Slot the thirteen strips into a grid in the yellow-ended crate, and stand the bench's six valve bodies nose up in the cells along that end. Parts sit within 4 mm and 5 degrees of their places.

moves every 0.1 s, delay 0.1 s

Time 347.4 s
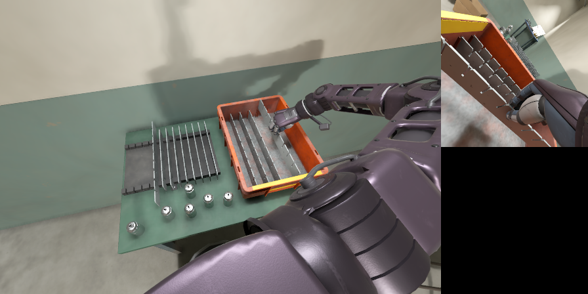C556 R555637360493598520401497485000t512534605i520545606m505546605r491536547l482535543e592555305 E467556

R499506499
hold
hold
hold
R499507499
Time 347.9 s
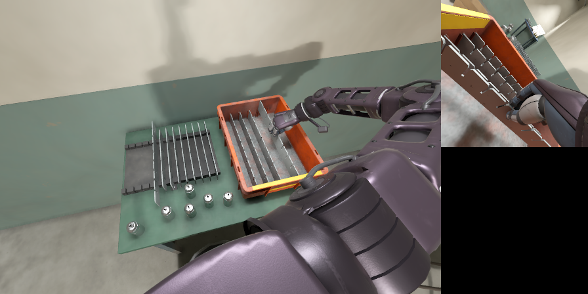C556 R555639359493598520401497485000t512534605i520545606m505546605r491536547l482535543e592557306 E467556

R499514499
R499519499
R499520499
R499519499
R499516499499500500500t501508498i499496499m500496498
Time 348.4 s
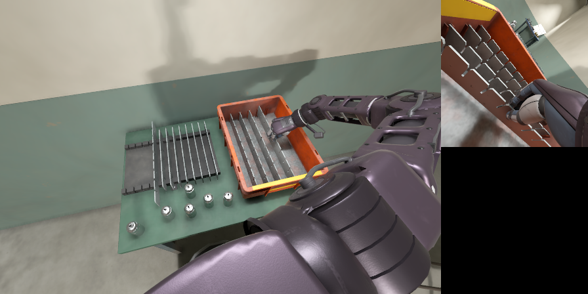C556 R555648359493598520401496484000t512534605i520545606m505546605r491536547l482535543e590564306 E467556

R499510499t500503499i500499499m500499499
R499503500t500499500i500501500m500501500
Rt500497500i500504500m500504500
Rt500495500i500505500m500505500
Rt501492499i500507499m500508500r500499503l500500502
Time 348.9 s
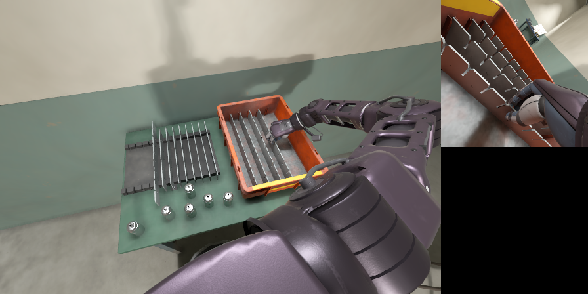C556 R555651359493598519401496484005t512531605i520548606m505549605r491536547l482535543e589567307 E467556

Rt501494499m500503500l500499503
Rt501497499i500503500r500498506l501498505
Rr500499503l500499503
Rl500500503
Rr500500502l500500501
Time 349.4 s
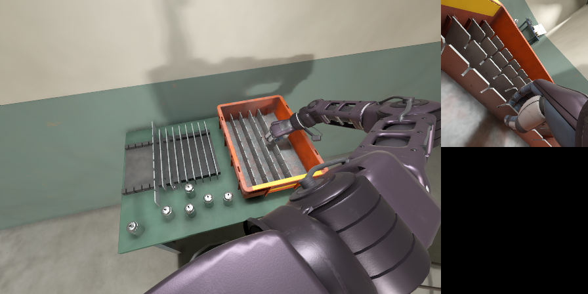C556 R555651359493598519401496484014t513526604i520553605m505552605r491534552l482533548e589567307 E467556

Rr500500503l500500501
Rr500500502l501500501
R499498499r500500502
R499490499
R499479499l500500501
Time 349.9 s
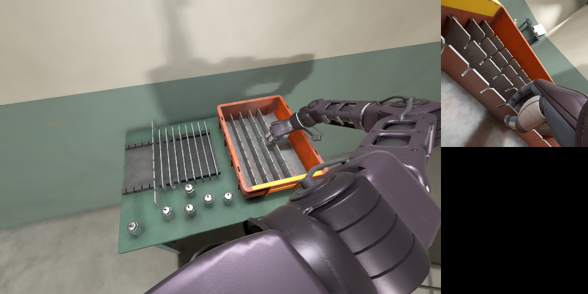C556 R554649359493598519401496484014t513526604i520553605m505552605r492534555l482533549e590565307 E467556

R499464499
R498454499
R490451498
R478457496500499500500
R463473494
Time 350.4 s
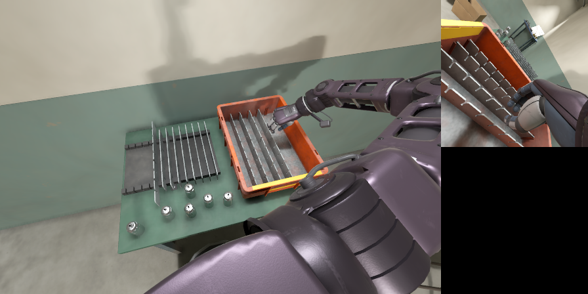C556 R550628359494598519401497484014t513526604i520553605m505552605r491534556l482533550e593549304 E467556

R452489492500499500500
R446499491500499500500
R445501491
R445501492500499500500
R445501491e485530513
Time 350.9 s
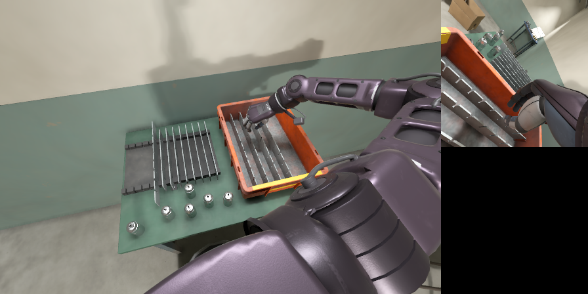C556 R524626354494598519402497482014t513526604i520553605m505552605r491534556l482533550e590559307 E467556

R445501491501499500500e480528516
R445501491
R445501490500499499500
R446501491500499499500
R447501491
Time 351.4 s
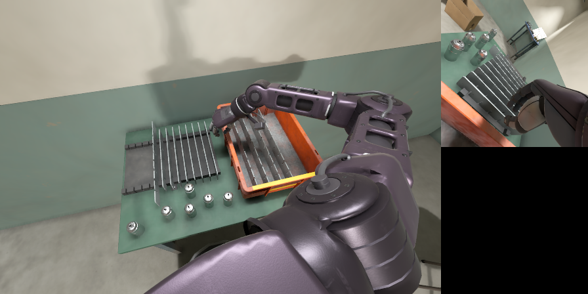C556 R496626350494598520402498480014t513526604i520553605m505552605r491534556l482533550e577574316 E467556

R447501491501499500500
R446501490
R446501490500499500500
R446503490500499499500
R447505491501499499500
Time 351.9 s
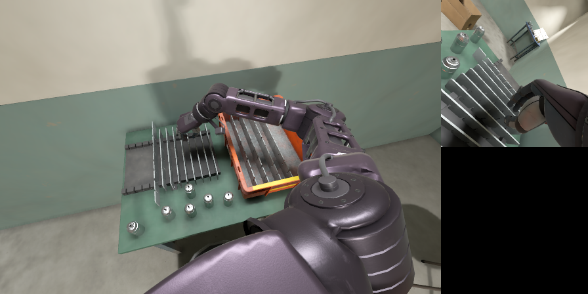C556 R468627346495598520402499479014t513526604i520553605m505552605r491534556l482533550e555586324 E467556

R448510491501499500500
R449515491
R452521491
R456524492500499500500
R466521493
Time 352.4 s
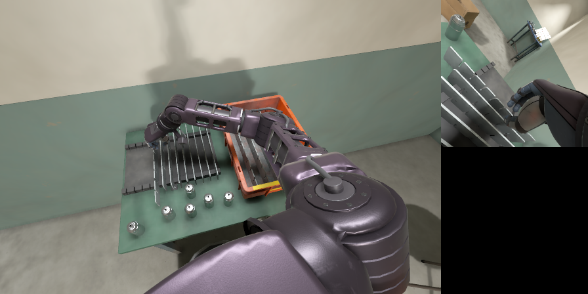C556 R442636342495598520403500477014t513526604i520553605m505552605r491534556l482533550e530593323 E467556

R477515495
R489508497
hold
R500500499
hold
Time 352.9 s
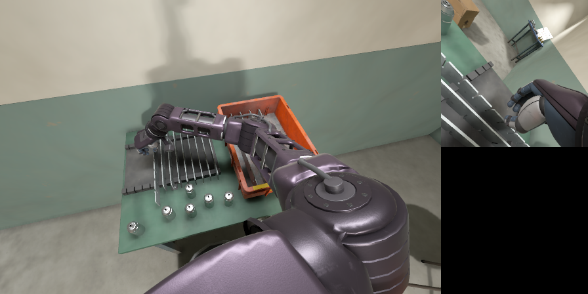C556 R436640341495598520403500477014t513526604i520553605m505552605r491534556l482533550e524595322 E467556

R499500499
R499505499
R500512499501500500500
R500518499
R499521500
R498519500
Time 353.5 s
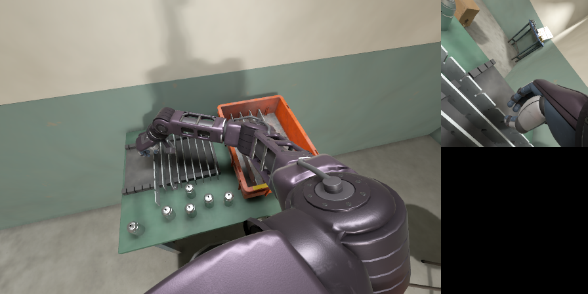C556 R436646341495598521403500477014t513526604i520553605m505552605r491534556l482533550e523597320 E467556

R499515499
R500509499
R500503499
hold
Rt500503500i500495500m500495500
